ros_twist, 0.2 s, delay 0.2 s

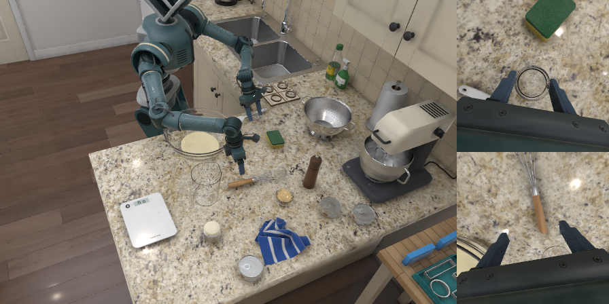R 552 -474 123, 15 10 -98, 59 -81 0, 90. L 521 -81 65, 39 -20 -90, -46 -89 0, 58. Base. Camera 796 -1510 1240, -19 68 -70, 95 32 5

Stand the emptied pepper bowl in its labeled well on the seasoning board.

right_twist: {linear: {x: 0.000, y: 0.000, z: 0.000}, angular: {x: 0.00, y: 0.00, z: 0.00}}
right_gripper: {position: 0.090}
left_twist: {linear: {x: 0.037, y: 0.276, z: 0.036}, angular: {x: 0.01, y: 0.02, z: 0.56}}
left_gripper: {position: 0.048}
cmd_vel: {linear: {x: 0.000, y: 0.000}, angular: {z: 0.00}}
